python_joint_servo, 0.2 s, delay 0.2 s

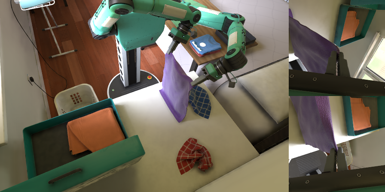R joints 140 -6 -109 99 -53 100 84, 415 38 1139, 18 -57 -81, -1 -82 57, 4. L joints 100 30 -85 76 135 -77 -139, 650 41 1136, -19 -69 -70, -1 -71 71, 4. Torso joints 585. Base. Camera 1031 -426 1847, -49 25 -84, 43 90 3
right.servo_j([2.436, -0.105, -1.897, 1.728, -0.930, 1.754, 1.467])
right.gripper.move(0.004)
left.servo_j([1.744, 0.525, -1.486, 1.321, 2.351, -1.340, -2.427])
left.gripper.move(0.004)
torso.move(0.585)
base.move(0.000, 0.000, 0.000)

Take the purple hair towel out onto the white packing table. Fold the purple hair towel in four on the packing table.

right.servo_j([2.436, -0.107, -1.897, 1.727, -0.930, 1.756, 1.466])
right.gripper.move(0.000)
left.servo_j([1.743, 0.525, -1.485, 1.321, 2.352, -1.339, -2.428])
